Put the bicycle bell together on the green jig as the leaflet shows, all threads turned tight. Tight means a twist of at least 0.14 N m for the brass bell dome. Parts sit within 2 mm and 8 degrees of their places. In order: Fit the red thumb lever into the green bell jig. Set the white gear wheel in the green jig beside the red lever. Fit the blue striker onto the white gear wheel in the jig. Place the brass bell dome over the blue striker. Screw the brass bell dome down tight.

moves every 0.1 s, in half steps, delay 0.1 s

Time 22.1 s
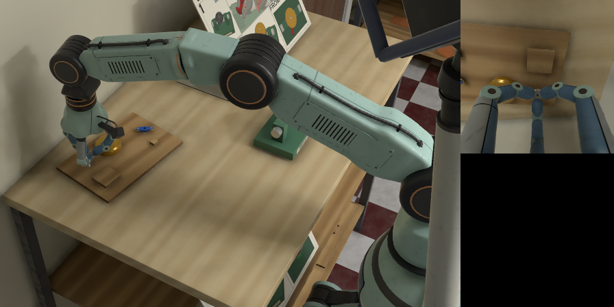C544 R430740500500600500412500453012t500486632i512507632m489507632e512662476

R607454535500480500500
R609466536499478497500
R611474537499476497500
R611480537501474498500
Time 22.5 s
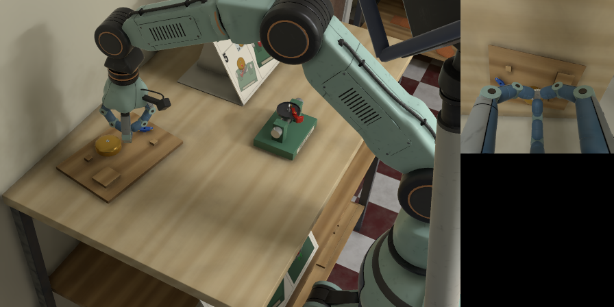C544 R452730507499600500420499441011t500486632i512507632m489507632e529639477

R615482538501474498500
R614486540499474497500
R612492539500474496500t500503498i496497497m503497498
R615494538502474496500
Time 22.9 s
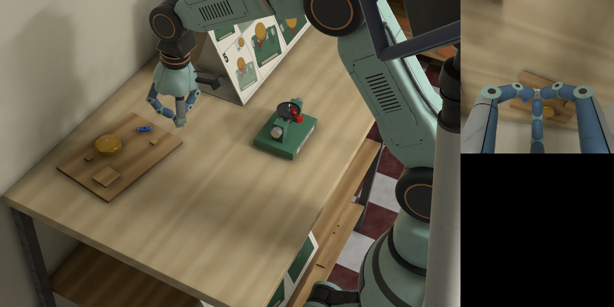C544 R473726514499600500431499428011t500486632i512507632m489507632e545625476

R613496537501474498500
R613498537501474498500
R614502540501476498500
R610504538501478498500
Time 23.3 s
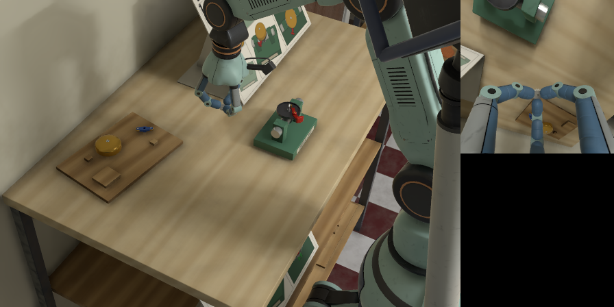C544 R499725523499600500447499415011t500486632i512507632m488506632e558618474

R605504536501480498500
R599504533502482496500
R586506529500488496500
R564504523
